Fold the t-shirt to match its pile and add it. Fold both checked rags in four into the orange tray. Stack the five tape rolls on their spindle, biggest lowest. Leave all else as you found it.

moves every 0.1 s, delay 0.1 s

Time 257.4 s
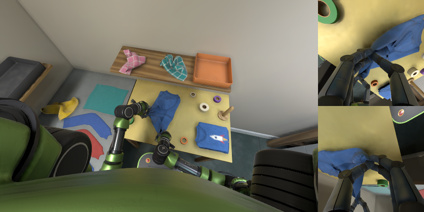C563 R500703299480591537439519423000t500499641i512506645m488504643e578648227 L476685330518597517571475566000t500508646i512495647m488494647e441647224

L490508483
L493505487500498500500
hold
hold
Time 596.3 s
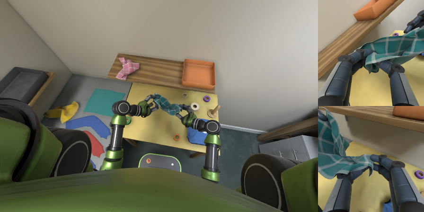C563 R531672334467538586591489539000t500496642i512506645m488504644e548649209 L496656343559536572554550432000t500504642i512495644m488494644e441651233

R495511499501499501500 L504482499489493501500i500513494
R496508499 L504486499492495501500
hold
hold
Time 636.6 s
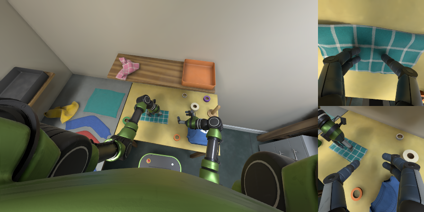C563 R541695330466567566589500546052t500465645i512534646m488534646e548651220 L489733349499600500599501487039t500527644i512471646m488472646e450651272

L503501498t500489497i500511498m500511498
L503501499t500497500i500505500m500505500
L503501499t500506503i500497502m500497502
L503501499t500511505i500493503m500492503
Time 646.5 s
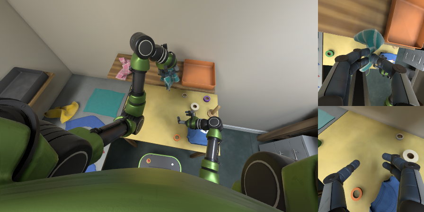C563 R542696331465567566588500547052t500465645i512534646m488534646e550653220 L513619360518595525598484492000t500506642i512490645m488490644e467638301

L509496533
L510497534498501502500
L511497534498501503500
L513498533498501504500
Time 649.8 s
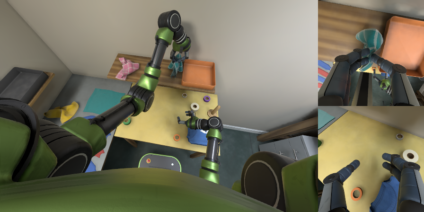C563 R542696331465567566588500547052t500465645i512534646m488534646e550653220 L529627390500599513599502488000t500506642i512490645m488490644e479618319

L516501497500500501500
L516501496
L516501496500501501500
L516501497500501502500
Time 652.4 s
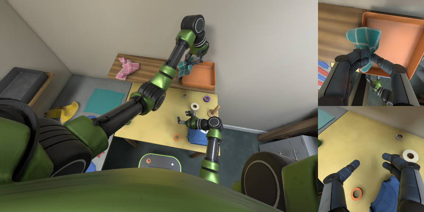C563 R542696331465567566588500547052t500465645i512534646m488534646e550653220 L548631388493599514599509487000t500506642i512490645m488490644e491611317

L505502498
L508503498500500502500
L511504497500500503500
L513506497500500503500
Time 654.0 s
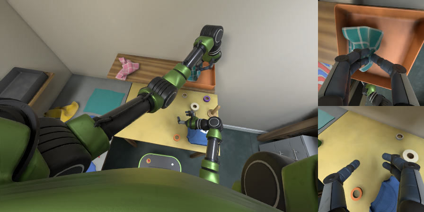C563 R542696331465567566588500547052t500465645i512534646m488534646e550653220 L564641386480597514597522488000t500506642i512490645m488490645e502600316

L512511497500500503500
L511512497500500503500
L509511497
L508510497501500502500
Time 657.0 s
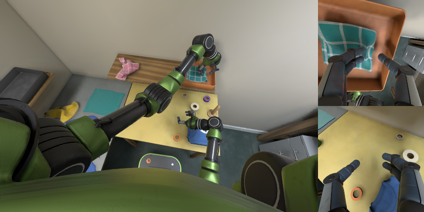C563 R542696331465567566588500547052t500465645i512534646m488534646e550653220 L575645384514598511598487487034t500526646i512475647m488475647e496610314

L500489498500500494500t500504500i500496500m500496500
L500489498501500495500
L500488499501499495500t500503500i500497500m500497500
L499488499t500502500m500497500
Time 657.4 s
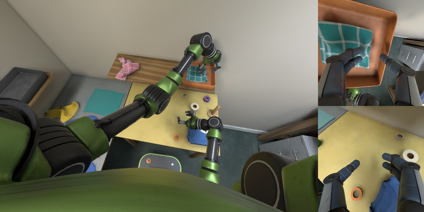C563 R542696331465567566588500547052t500465645i512534646m488534646e550653220 L576641384520597512597481487042t500530646i512471647m488471647e495612314

L499488499501499497500i500498500
L498488498
L498488498501499499500
L497488498
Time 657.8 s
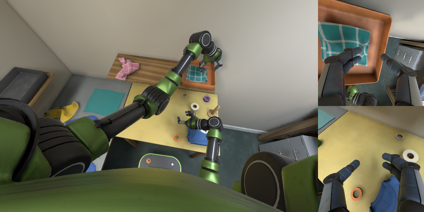C563 R542696331465567566588500547052t500465645i512534646m488534646e550653220 L576638384523596513597478488045t500532646i512469647m488469647e495613313

L497489498501498500500
L497488498
L496489497501498501500
L496489497
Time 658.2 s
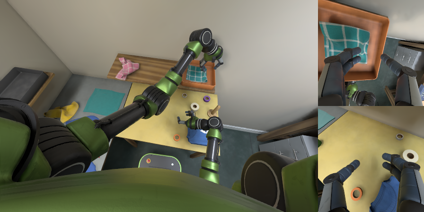C563 R542696331465567566588500547052t500465645i512534646m488534646e550653220 L575634384523596514597478490045t500532646i512469647m488469647e495613313

L496489498
L496491498
L497492498500499500500
L497494498
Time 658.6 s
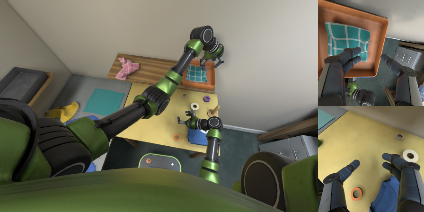C563 R542696331465567566588500547052t500465645i512534646m488534646e550653220 L574631383522596515597479490045t500532646i512469647m488469647e495612313

hold
hold
hold
L495496498502500501500
L490492497503500501500t500501500
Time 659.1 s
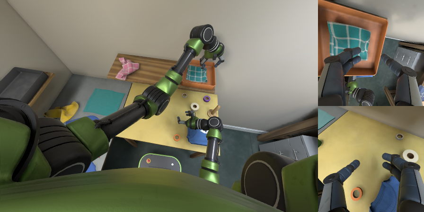C563 R542696331465567566588500547052t500465645i512534646m488534646e550653220 L574630383522596515597479491045t500532646i512469647m488469647e495613313

L481487496505499501500
L473484494506499501500t500502500i500499500m500499500
L463481493508498502500
L455482492509498502500i500498500m500498500
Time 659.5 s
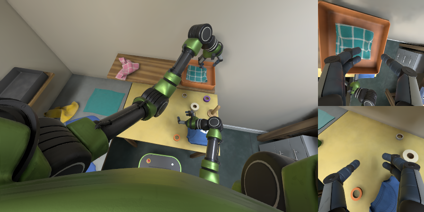C563 R541696331465567566588500547052t500465645i512534646m488534646e550653220 L568627382521596521598481491047t500533646i512469647m488469647e492617311

L450483491509498503500
L448487491509498503500t500501500
L447491490509499503500
L448494490510500504500t500501500i500499500m500499500
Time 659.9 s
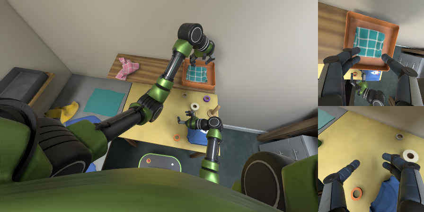C563 R542696331465567566588500547052t500465645i512534646m488534646e550653220 L553621380518593531598484491049t500534646i512467647m488467647e485625308

L451497491511503505500t500501500
L454499491513506507500t500502500i500498500m500498500
L455501491514508508500
L454502491515509509500t500502500i500498500m500498500
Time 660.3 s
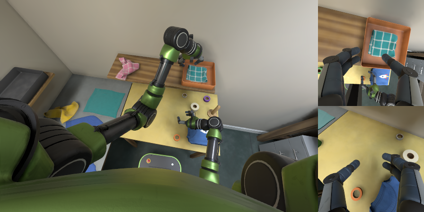C563 R542696331465567566588500547052t500465645i512534646m488534646e550653220 L538621378514589542599491486051t500535646i512466647m488466647e478633303

L452503490515509509500
L449504490515509509500i500498500m500498500
L448504490514509509500t500501500
L446505490514509509500t500502500
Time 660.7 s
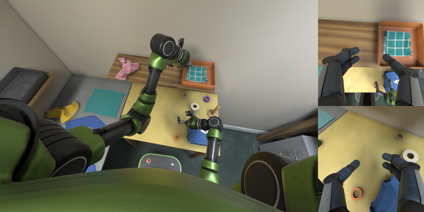C563 R542696331465567566588500547052t500465645i512534646m488534646e550653220 L522622375511582556597504475054t500536646i512465647m488465647e470640297

L446505490514509509500
L446506490515509509500i500498500m500498500
L446506490515509509500
L447506491515509510500t500501500
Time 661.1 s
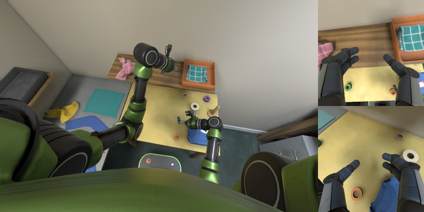C563 R542696331465567566588500547052t500465645i512534646m488534646e550653220 L503623372510572569592519466057t500538646i512463647m488463647e461646288

L448507491515509510500
L449507492515509509500t500501500
L449509493514508508500
L448510494513507508500
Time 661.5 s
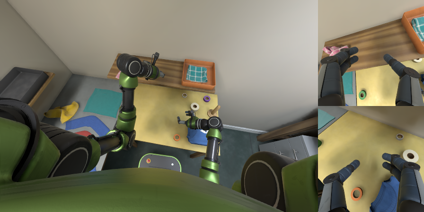C563 R540695330466567566589500546052t500465645i512534646m488534646e548651219 L488624370512562578586533461059t500539646i512463647m488463647e451649278

L447512494512507507500
L447513494512507507500
L448516495511507507500
L448517495512507507500
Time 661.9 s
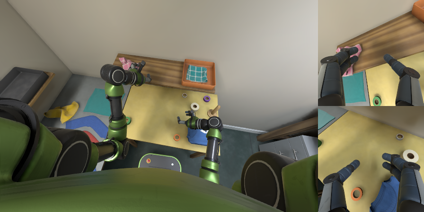C563 R541695330466567566589500546052t500465645i512534646m488534646e548651219 L471628369514552584580545459059t500539646i512463647m488463647e445652267

L449519495512506507500
L449521495512506507500
L450522496512506507500
L451523497511507507500
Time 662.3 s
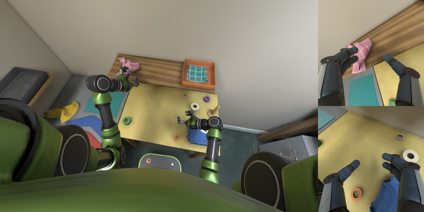C563 R541695330466567566589500546052t500465645i512534646m488534646e548651220 L455634369518541589573556460059t500539646i512463647m488463647e444653257

L456522497511506507500
L461520498509505506500
L470516498507504505500
L478511498505503503500
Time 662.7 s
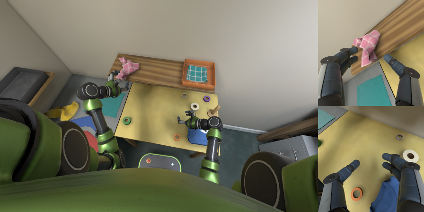C563 R541695330466567566589500546052t500465645i512534646m488534646e548651220 L441641368521532592566565462059t500539646i512463647m488463647e444653253

L488506498
L494503498502500501500
hold
hold
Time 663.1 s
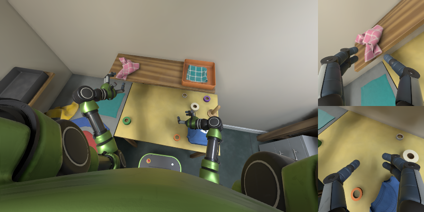C563 R541695330466567566589500546052t500465645i512534646m488534646e548651220 L436643368523529593564568463059t500539646i512463647m488463647e445653253

L500499499
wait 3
L501499499
hold
hold
L501499499
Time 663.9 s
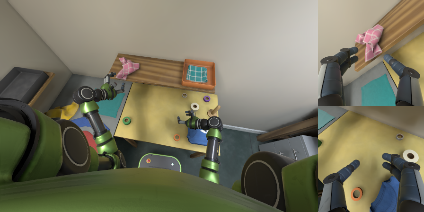C563 R541695330466567566589500546052t500465645i512534646m488534646e548651220 L437643368522529593564568463059t500539646i512463647m488463647e444653253

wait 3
L499501499501501502500
L498502499501502504500t500499500i500501500m500501500
L496505499502503507500
L495508499504504510500
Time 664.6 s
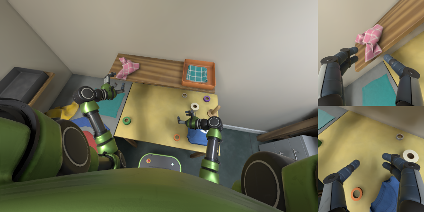C563 R541695330466567566589500546052t500465645i512534646m488534646e548651220 L436644369523529593561570463058t500538646i512463647m488463647e444653253

L493511500505505513500t500496499i500503499m500503499
L492513500506506515500t500497500i500502500m500503500
L492513501506506517500t500495499i500504499m500504499
L492513501507507518500t500498500i500502500m500502500
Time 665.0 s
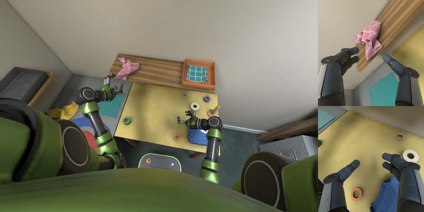C563 R541695330466567566589500546052t500465645i512534646m488534646e548651220 L434648369524527593547581464052t500535645i512465646m488466646e445653252

L493511501507507518500t500496500i500503500m500503500
L493511501507507518500t500499500m500501500
L494510501507506518500t500497500i500503500m500503500
L495509501507506518500t500500501i500502500m500501500
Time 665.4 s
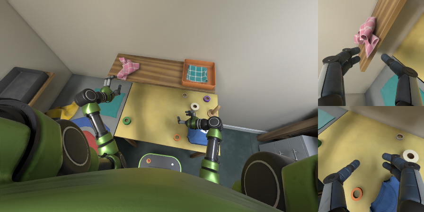C563 R541695330466567566589500546052t500465645i512534646m488534646e548651220 L431651370527524593527591469047t500532645i512468646m488468646e445653250

L496508502507506518500t500497500i500502500m500502500
L497507503506506517500t500501500i500501500m500501500
L498507508506505515500
L499506513505504512500t500501500
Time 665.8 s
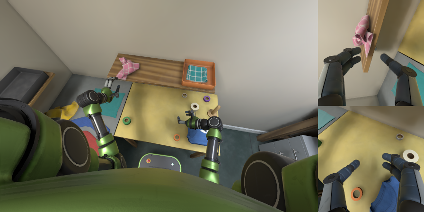C563 R541695330466567566589500546052t500465645i512534646m488534646e548651220 L430654371529523593507596474045t500532645i512470646m488469646e446653249

L500506517504503509500
L501504519503503507500
L501504520503502506500
L502503520503502506500
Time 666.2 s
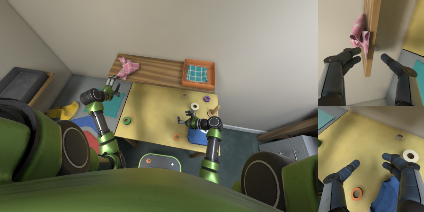C563 R541695330466567566589500546052t500465645i512534646m488534646e548651220 L431656379530521593496598479045t500532645i512470646m488469646e444653253

L503503520
L504502519
L504501517
L505501514
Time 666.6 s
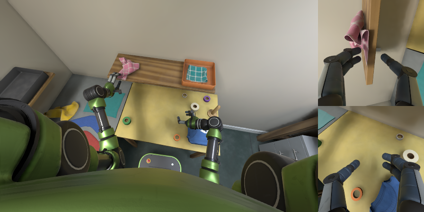C563 R541695330466567566589500546052t500465645i512534646m488534646e548651220 L432657384530521593493598480045t500532645i512470646m488469646e443653258

L505500511
L504500508
hold
hold
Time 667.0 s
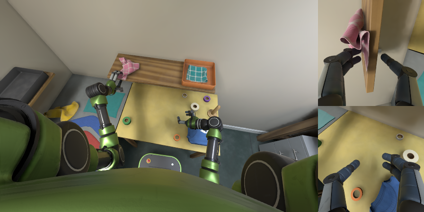C563 R541695330466567566589500546052t500465645i512534646m488534646e548651219 L433657387530521593493598480045t500532645i512470646m488469646e442653260

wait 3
L500501499
hold
L500502499
L500502499
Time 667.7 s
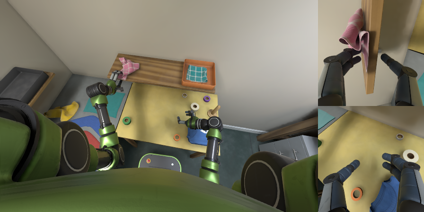C563 R541695330466567566589500546052t500465645i512534646m488534646e548651220 L433658388530521593493598480045t500532645i512470646m488469646e442653260

L501502499
L501502499
L501502499
L500503498
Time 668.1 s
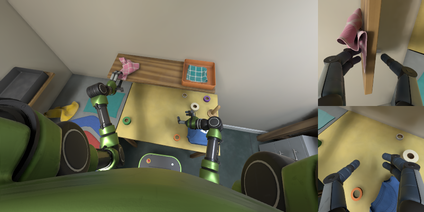C563 R541695330466567566589500546052t500465645i512534646m488534646e548651220 L433659388530521593494598480045t500532645i512470646m488469646e442653260

hold
L500502499
L500502499
L500502499
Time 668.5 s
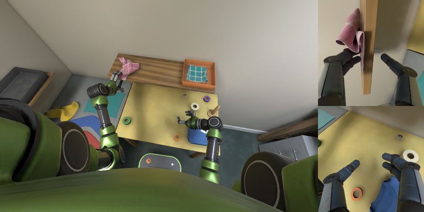C563 R541695330466567566589500546052t500465645i512534646m488534646e548651220 L433660388530521593494598480045t500532645i512470646m488469646e442653260

L500502499i500499500
L500503499
L500503499i500501500
L500503499
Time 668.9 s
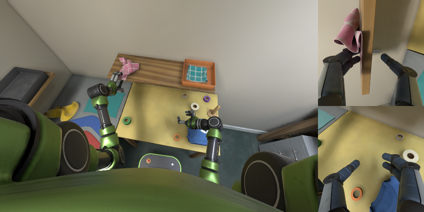C563 R541695330466567566589500546052t500465645i512534646m488534646e548651220 L433660388530521593493598481047t500532645i512467647m488468646e442653260

L500499499m500502500
Li500503500m500503500
Li500504500
Li500504500m500504500
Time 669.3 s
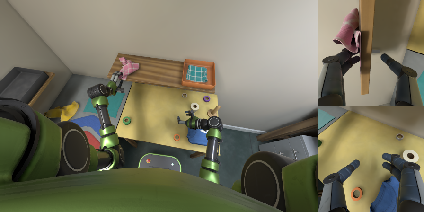C563 R541695330466567566589500546052t500465645i512534646m488534646e548651220 L433660388530521593494598480047t500532645i512467647m488467647e442653260

Li500504500
hold
Lm500504500
Li500504499
L500501499
L500502497
L500502495i500504499
L499501493
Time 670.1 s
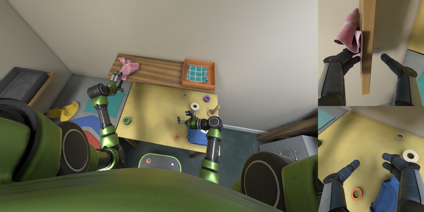C563 R541695330466567566589500546052t500465645i512534646m488534646e548651220 L433660388530520593493598481047t500532645i512468647m488468647e442653259

L499501492i500505499
L498501491m500505499
L498501491i500506499
L498501491
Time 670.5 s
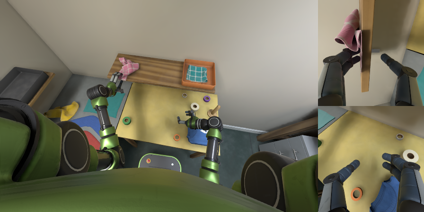C563 R541695330466567566589500546052t500465645i512534646m488534646e548651220 L432660385530520593493598481047t500532645i512468647m488468647e443653257

L498501491m500505498
L498501491m500506498
L498501491
L498501491i500506499
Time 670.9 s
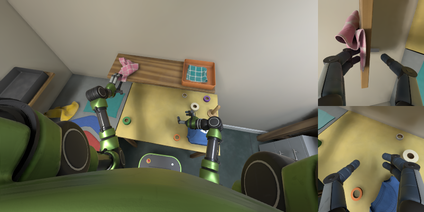C563 R541695330466567566589500546052t500465645i512534646m488534646e548651220 L432660383530520593493598481046t500532645i512468647m488469646e443653256

L498502491i500506499
L498502491
L498502491i500507499
hold
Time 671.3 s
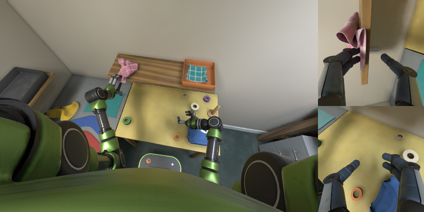C563 R541695330466567566589500546052t500465645i512534646m488534646e548651220 L431660381530520593494598481046t500532645i512468647m488469646e444653254

L499502494
hold
hold
hold
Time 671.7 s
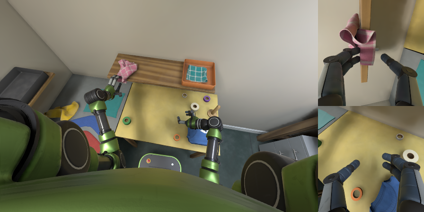C563 R541695330466567566589500546052t500465645i512534646m488534646e548651220 L431660380530520593493598481046t500532645i512468647m488469646e444653253

Lm500506500
hold
Lt500499500i500506499m500504500
L500501499501500499500t500497499i500504499
L500501500503500499500t500499500i500501500m500501500
L500500500505499498500t500496500
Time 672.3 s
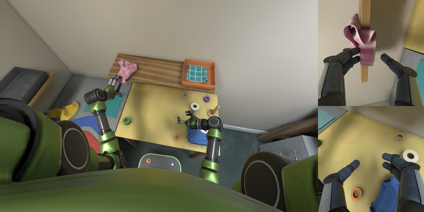C563 R541695330466567566589500546052t500465645i512534646m488534646e548651220 L431660380530520593494598481045t500530645i512468647m488469647e444653253

L500499500506499498500i500504499m500504499
L501498501506499498500t500500501i500501500m500501500
L501497501506499498500t500496500i500507500m500507500
L501497500506499498500t500495500m500505500
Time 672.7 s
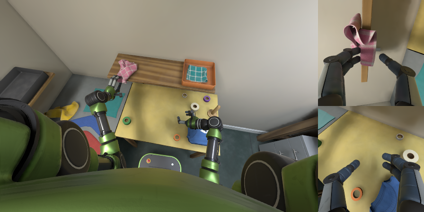C563 R541695330466567566589500546052t500465645i512534646m488534646e548651220 L431660381530513595496599487042t500528646i512470646m488469647e445653251

L500496500i500506500m500507500
L500497499503500499500t500495500i500505500m500506500
L500497499t500496500i500506500m500506500
L500497498i500506500m500506500
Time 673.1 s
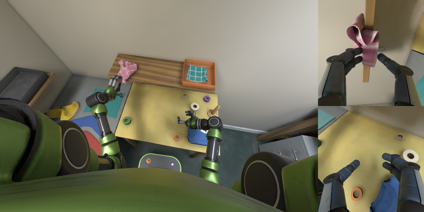C563 R541695330466567566589500546052t500465645i512534646m488534646e548651220 L431659381529508595498600492030t500523645i512475647m488475647e445653250

L500498497i500502499m500503499
L500499496t500493498i500507498m500507498
L500500495t500499500i500502499m500503499
Lt500495499i500506499m500506499
